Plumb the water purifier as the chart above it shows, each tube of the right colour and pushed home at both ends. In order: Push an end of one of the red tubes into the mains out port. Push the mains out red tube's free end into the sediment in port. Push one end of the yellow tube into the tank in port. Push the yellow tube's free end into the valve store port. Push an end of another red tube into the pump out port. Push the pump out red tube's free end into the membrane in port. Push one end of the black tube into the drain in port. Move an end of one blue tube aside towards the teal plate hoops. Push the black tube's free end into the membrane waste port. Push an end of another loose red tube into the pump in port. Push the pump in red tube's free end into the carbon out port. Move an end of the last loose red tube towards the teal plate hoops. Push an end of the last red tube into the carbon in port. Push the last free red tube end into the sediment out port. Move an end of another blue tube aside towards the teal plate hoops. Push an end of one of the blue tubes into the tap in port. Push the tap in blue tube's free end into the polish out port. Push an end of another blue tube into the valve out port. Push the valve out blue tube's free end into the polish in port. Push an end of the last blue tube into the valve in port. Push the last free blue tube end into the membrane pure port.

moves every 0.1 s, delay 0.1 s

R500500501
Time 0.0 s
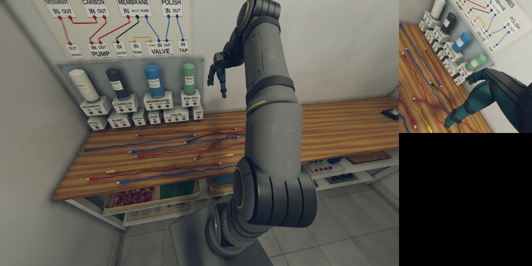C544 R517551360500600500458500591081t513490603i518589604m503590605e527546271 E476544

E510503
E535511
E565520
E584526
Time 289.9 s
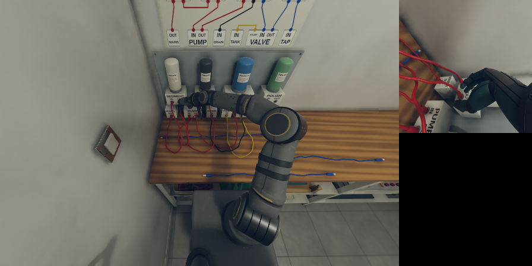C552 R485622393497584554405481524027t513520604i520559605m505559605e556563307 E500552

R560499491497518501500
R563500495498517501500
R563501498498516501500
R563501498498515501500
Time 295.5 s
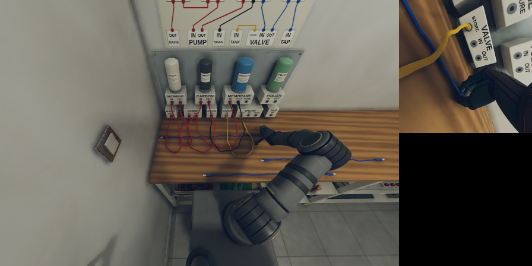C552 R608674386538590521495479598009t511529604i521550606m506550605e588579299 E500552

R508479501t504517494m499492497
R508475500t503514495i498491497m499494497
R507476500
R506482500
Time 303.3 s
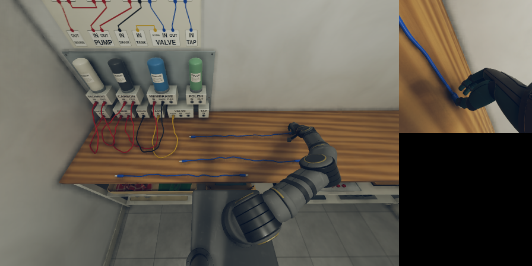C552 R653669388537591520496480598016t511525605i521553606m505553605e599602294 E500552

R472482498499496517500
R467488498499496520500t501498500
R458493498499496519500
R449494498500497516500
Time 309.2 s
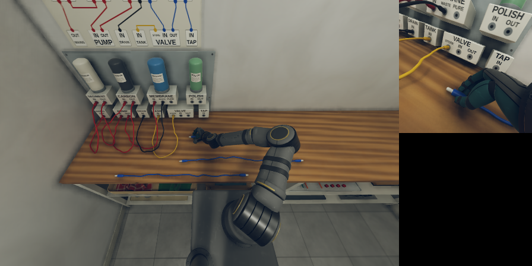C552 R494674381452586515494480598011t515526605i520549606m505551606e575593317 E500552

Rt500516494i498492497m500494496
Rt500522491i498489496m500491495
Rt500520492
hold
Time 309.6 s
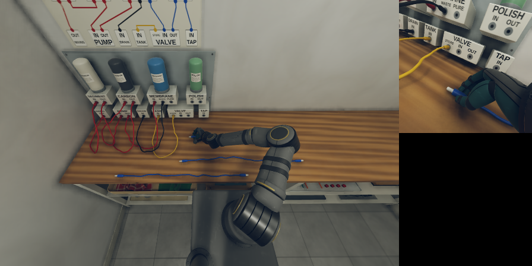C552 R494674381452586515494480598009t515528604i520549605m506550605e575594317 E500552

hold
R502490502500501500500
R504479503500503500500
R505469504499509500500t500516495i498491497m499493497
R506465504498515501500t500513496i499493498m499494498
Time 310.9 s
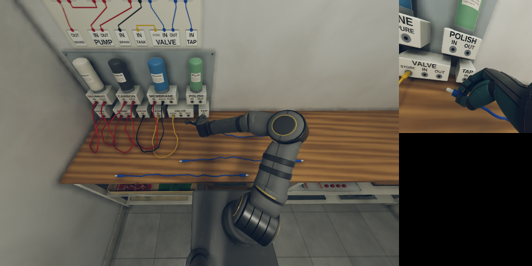C552 R499646385462586534549487586009t514528604i520548605m505551605e564569310 E500552

R509481504499522502500t502514495
R509484504499522502500
R509486504499522502500
R510488505499522503500
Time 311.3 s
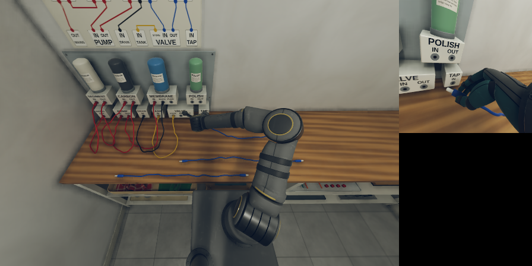C552 R503639387471585543572490569009t514528604i520548605m506551605e559568310 E500552

R511489505499522503500
R511491504499522503500
R511492504499522502500
R511494505499522502500
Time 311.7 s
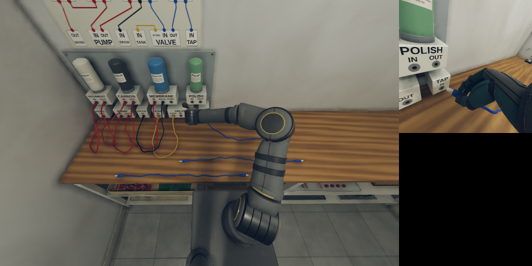C552 R507635389480585549589494546009t514528604i520549605m506551605e555568312 E500552

R511496505499522503500e490510510
R510499505500521503500e490513511
R509506506500522503500
R507515507500520502500
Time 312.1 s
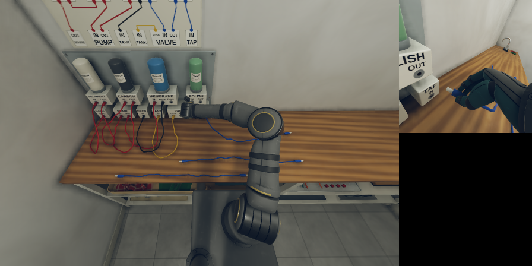C552 R511634390491585552598498520009t514528604i520549605m506551605e551571315 E500552

R501532509500514502500
R495547511500507501500
R492551514500503500500
R493545517t503514495m499492496
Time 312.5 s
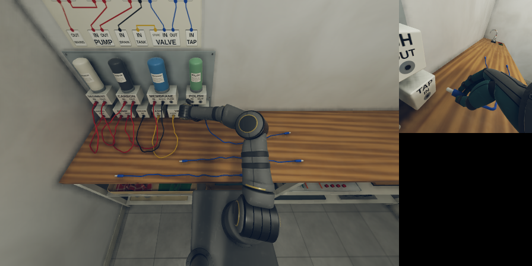C552 R511647394498585552600500503009t514528604i520549605m506551605e545580321 E500552

R497533520t503517494i498492498m499491496
R499523522t503519493i498491497m499490495
R500516523t502520492i498490496
R500512520t502519492
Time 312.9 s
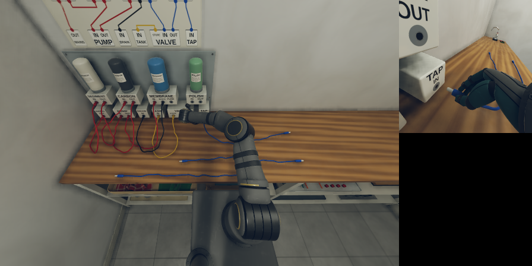C552 R509659402499585552600499502008t515529604i520549606m505550605e538591325 E500552

R501507513
Rt501516494i498491497m500492496
R501499501t501512496i499493498m500493497
hold
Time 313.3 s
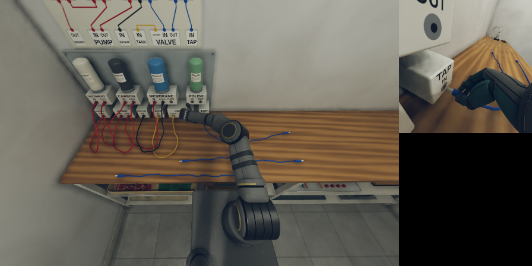C552 R509662406499585552600500503008t516529604i520549605m505550605e535596326 E500552

Ri499492497
hold
R501499502499499500500
R501499505498499500500
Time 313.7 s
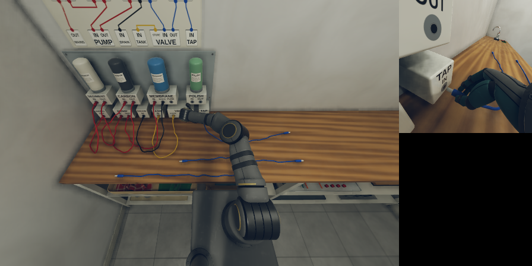C552 R509662406499585552600500503009t515528604i520549605m505550605e535596326 E500552

R501499506
R501500506
R501500505
R501499505
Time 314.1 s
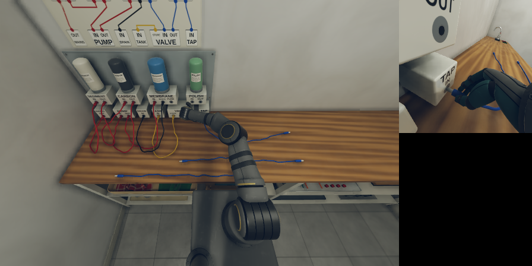C552 R509662408499586551600500503009t515528604i520549605m505550605e534598326 E500552

hold
hold
Rt500514494m500493496
Rt500513495
Rt501515494i498492497
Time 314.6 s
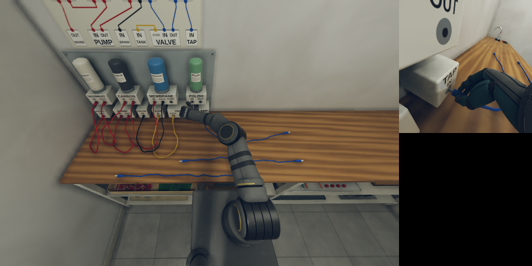C552 R509661409499586551600500503009t515528604i520549605m505550605e533599326 E500552

R500500501
R500500502t501517494i498491497m499492496
R500500504t501519493m499491496
R500500506t501522491i498489496m499490495
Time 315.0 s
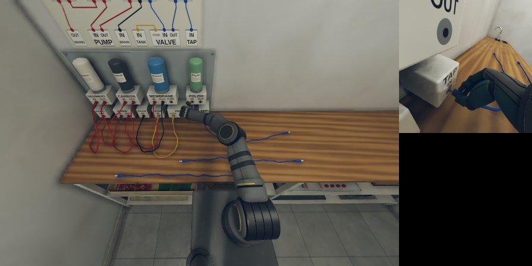C552 R509661410499586551600500503009t515528604i520549605m506550604e533599326 E500552

R500501506t502524489i497487494m499489494
R500501506t503525489m499488494
R500501505
hold
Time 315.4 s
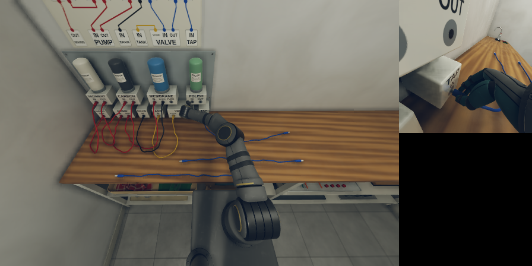C552 R509662411499586551600500503008t515529604i519549605m504550604e531600326 E500552

Rt503524489
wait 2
R501500502t501513496i500493498m501494498
R501500500t500499500i500499500m500499500
R501501496i500501500m500501500
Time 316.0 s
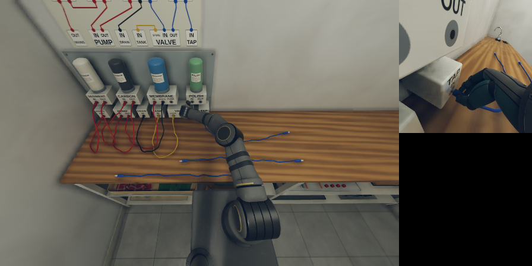C552 R509662412499586551600500503008t514529604i519549605m504550605e531601326 E500552

R500502491501501501500t500499500i499502500m499501500
R500502487t500499499m500502499
R501502486501502500500t500498499i499502499m500502499
R501502487t500496499i500503499m500503499
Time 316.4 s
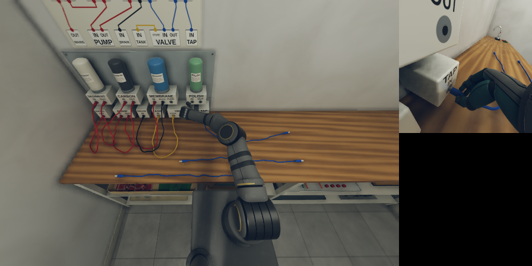C552 R509662409498585552600500503013t514527604i519552606m503552605e533598326 E500552

R501503488501501500500t500497500m500501500
R501502492i500502500
Rt499499501m501501501
Ri501501501
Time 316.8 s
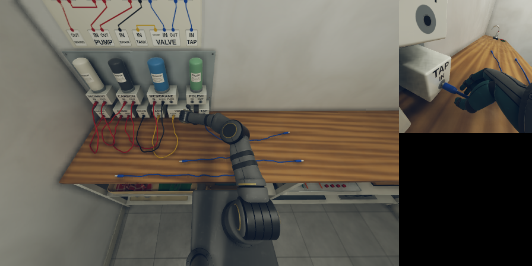C552 R509663404499585553600500501018t514524603i519555605m503554604e535596326 E500552

hold
Rm501501500
Rt499502500i501497500m501498500
Rt499504500i500494500m501495500
hold
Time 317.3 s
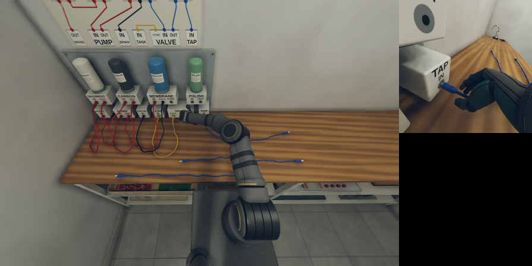C552 R509663404499585553600500501018t513524604i520555606m505554605e535596326 E500552

Rt500504500i500494500m500495500
Rt500503500m500496500
Rt500503500
Rt500503500
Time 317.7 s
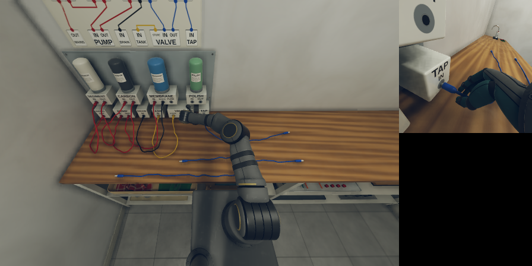C552 R509663404499585553600500501008t513528604i520549606m505548605e535596326 E500552

Rt500503499i499496499m500498499
Rt501513495i498490496m499493496
Rt500501500i500498499m500499500
Rt501510497i499494498m500496498
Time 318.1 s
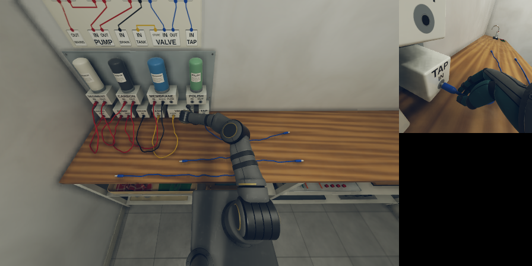C552 R509663404499585553600500501003t513531604i520547605m505547604e535596326 E500552

Rt502519493i498489496m499491496
Rt503526487i497485493m499487493
R500499503t503524489i497486494m499488494
R500498506t502521491i496488495m499489495
R499498510t501518493i496490496m497491496
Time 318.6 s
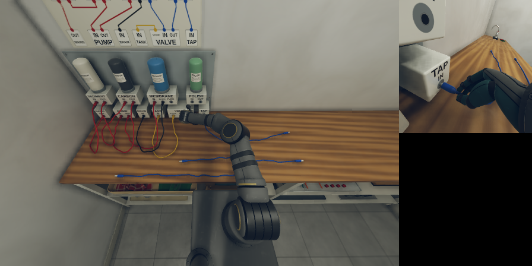C552 R509663404499585553600500501003t514531604i522546605m507547605e535596326 E500552

R500499511t501514495i497491497m498492497
R500500512t501511496i498492497m499494497
R500501514t501509497i499493498m500495498
R499501513t501508498i499494498m500496498
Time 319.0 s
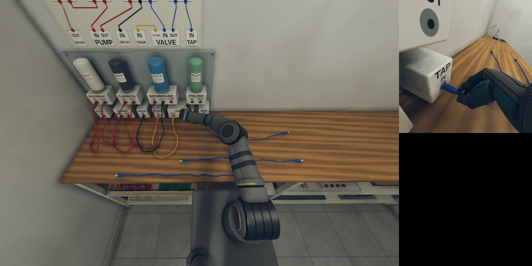C552 R509663407500585553600500501003t513531604i520547606m505546605e533598327 E500552

R499501512
R499501513t501509497m500495498
Rm500495498
hold
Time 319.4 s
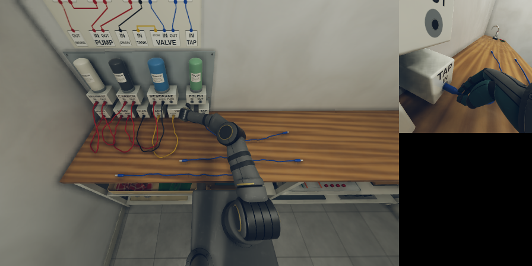C552 R509663408500585552600500500003t512531604i519547606m505547605e532599328 E500552

Rt502510497i500493498
Rt502513496i500492497m500493497
R499501510
R500501505t502508497i500497498m500498498
R501500500t501497500i501505500m500506500
R502499499t500490501i501511500m499511501
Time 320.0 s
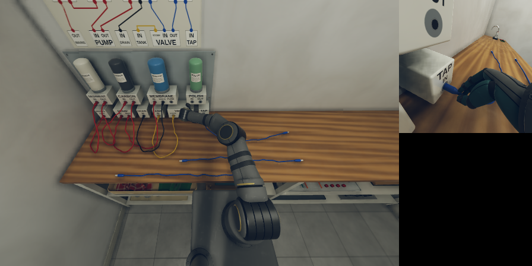C552 R509663408500585553600500501003t512531604i519547605m506547605e532599327 E500552

R502497499t501488501i501512500m500511501
R501489497i501511500
R502480493i500505500m500503500e510487498
R510475485497495499500i500501500
